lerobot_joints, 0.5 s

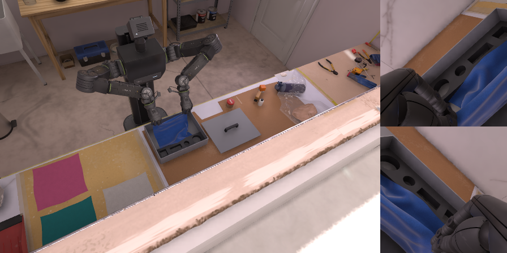R joints 130 34 -124 125 72 -58 94, 475 -77 133, 0 5 -100, 100 6 0, 0, tips 13 37 105, 18 41 105, 7 43 108, -10 38 102, -24 40 92. L joints 132 37 -126 126 72 -57 92, 474 94 134, 0 -5 -100, -100 6 0, 0, tips 13 -33 105, 18 -38 104, 5 -40 106, -11 -38 102, -24 -40 92. Torso joints 647. Base. Camera 1214 -343 1248, -47 31 -83, 47 88 7
{"right_j1.pos": 130.3, "right_j2.pos": 33.9, "right_j3.pos": -123.7, "right_j4.pos": 125.0, "right_j5.pos": 72.1, "right_j6.pos": -58.1, "right_j7.pos": 93.6, "right_grip.pos": 0, "right_thumb_x.pos": 12.6, "right_thumb_y.pos": 37.0, "right_thumb_z.pos": 105.3, "right_index_x.pos": 17.7, "right_index_y.pos": 40.9, "right_index_z.pos": 105.1, "right_middle_x.pos": 6.9, "right_middle_y.pos": 43.1, "right_middle_z.pos": 107.7, "right_ring_x.pos": -10.4, "right_ring_y.pos": 38.2, "right_ring_z.pos": 102.0, "right_little_x.pos": -23.6, "right_little_y.pos": 39.6, "right_little_z.pos": 91.8, "left_j1.pos": 132.3, "left_j2.pos": 36.6, "left_j3.pos": -126.1, "left_j4.pos": 126.3, "left_j5.pos": 72.2, "left_j6.pos": -56.8, "left_j7.pos": 92.4, "left_grip.pos": 0, "left_thumb_x.pos": 13.2, "left_thumb_y.pos": -32.9, "left_thumb_z.pos": 104.9, "left_index_x.pos": 17.7, "left_index_y.pos": -38.1, "left_index_z.pos": 104.1, "left_middle_x.pos": 4.7, "left_middle_y.pos": -39.6, "left_middle_z.pos": 106.1, "left_ring_x.pos": -10.8, "left_ring_y.pos": -38.3, "left_ring_z.pos": 102.4, "left_little_x.pos": -23.5, "left_little_y.pos": -39.5, "left_little_z.pos": 91.9, "t1.pos": 646.9, "forward.pos": 0.0, "left.pos": 0.0, "turn_left.pos": 0.0}

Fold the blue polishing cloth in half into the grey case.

{"right_j1.pos": 135.0, "right_j2.pos": 34.9, "right_j3.pos": -121.7, "right_j4.pos": 125.7, "right_j5.pos": 78.7, "right_j6.pos": -59.7, "right_j7.pos": 90.4, "right_grip.pos": 0, "right_thumb_x.pos": 15.6, "right_thumb_y.pos": 62.7, "right_thumb_z.pos": 93.0, "right_index_x.pos": 16.3, "right_index_y.pos": 27.5, "right_index_z.pos": 98.6, "right_middle_x.pos": 4.7, "right_middle_y.pos": 32.0, "right_middle_z.pos": 101.4, "right_ring_x.pos": -10.4, "right_ring_y.pos": 39.0, "right_ring_z.pos": 102.4, "right_little_x.pos": -23.5, "right_little_y.pos": 39.6, "right_little_z.pos": 91.8, "left_j1.pos": 137.0, "left_j2.pos": 37.6, "left_j3.pos": -124.2, "left_j4.pos": 127.0, "left_j5.pos": 78.8, "left_j6.pos": -58.5, "left_j7.pos": 88.9, "left_grip.pos": 0, "left_thumb_x.pos": 15.5, "left_thumb_y.pos": -57.5, "left_thumb_z.pos": 93.5, "left_index_x.pos": 16.0, "left_index_y.pos": -27.6, "left_index_z.pos": 99.2, "left_middle_x.pos": 4.0, "left_middle_y.pos": -31.5, "left_middle_z.pos": 101.6, "left_ring_x.pos": -10.7, "left_ring_y.pos": -38.8, "left_ring_z.pos": 102.3, "left_little_x.pos": -23.4, "left_little_y.pos": -39.5, "left_little_z.pos": 91.9, "t1.pos": 647.3, "forward.pos": 0.0, "left.pos": 0.0, "turn_left.pos": 0.0}
